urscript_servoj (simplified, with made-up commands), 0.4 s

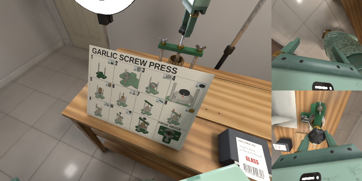R joints 130 38 -117 67 151 -112 -16, 593 -320 1082, 0 -1 -100, 97 -23 0, 51. L joints -35 31 7 125 56 -95 41, 193 363 656, 0 0 -100, 0 -100 0, 110. Torso joints 274. Base. Camera 167 -17 1303, 61 -15 -78, -23 -97 0
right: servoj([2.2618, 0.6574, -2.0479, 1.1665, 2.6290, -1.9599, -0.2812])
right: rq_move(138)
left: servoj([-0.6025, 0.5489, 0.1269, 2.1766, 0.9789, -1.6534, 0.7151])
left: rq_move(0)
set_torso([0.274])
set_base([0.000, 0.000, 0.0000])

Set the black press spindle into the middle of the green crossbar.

right: servoj([2.2677, 0.6666, -2.0602, 1.1854, 2.6177, -1.9327, 0.6069])
right: rq_move(160)
left: servoj([-0.6036, 0.5487, 0.1273, 2.1779, 0.9786, -1.6532, 0.7154])
set_base([0.000, 0.000, -0.0004])
